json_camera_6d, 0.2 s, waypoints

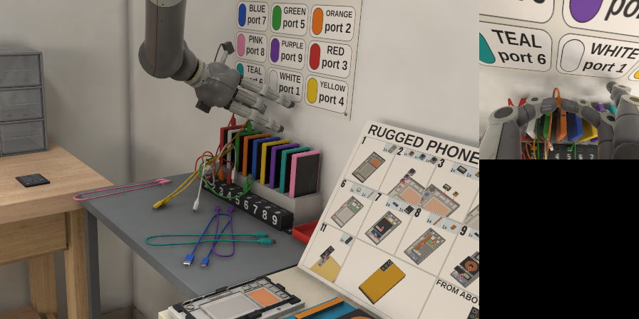R 38 -119 1288, 70 36 61, 59 19 -79, 4, tips 0 -15 158, 30 95 176, 0 12 160, -30 94 176. Base. Camera 473, 4 -96 -29
{"arm": {"position": [0.038, -0.119, 1.288], "rotation": [0.400, -0.913, 0.080, 0.587, 0.188, -0.787], "gripper": 0.004, "thumb": [0.000, -0.015, 0.158], "index": [0.030, 0.095, 0.176], "middle": [0.000, 0.012, 0.160], "ring": [-0.030, 0.094, 0.176]}, "base": [0.000, 0.000, 0.000]}

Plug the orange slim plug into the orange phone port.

{"arm": {"position": [0.037, -0.109, 1.282], "rotation": [0.349, -0.935, 0.068, 0.591, 0.163, -0.790], "gripper": 0.000, "thumb": [0.000, -0.004, 0.151], "index": [0.030, 0.095, 0.176], "middle": [0.000, -0.004, 0.150], "ring": [-0.030, 0.094, 0.176]}, "base": [0.000, 0.000, 0.000]}
